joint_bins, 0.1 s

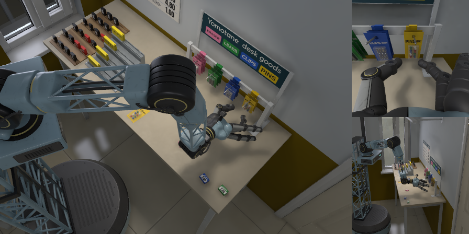R joints 28 68 8 106 -45 -67 91, 844 -119 972, 92 33 -24, 33 -94 -4, 40, tips 0 -34 176, 30 121 161, 0 30 177, -30 123 158. Torso joints 705. Base. Camera 303 -620 2087, 23 45 -86, 92 -39 4

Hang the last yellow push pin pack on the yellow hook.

127 118 127 138 127 142 135 70 128 127 128 128 130 127 128 130 129 128 128 128 128 128 128 128
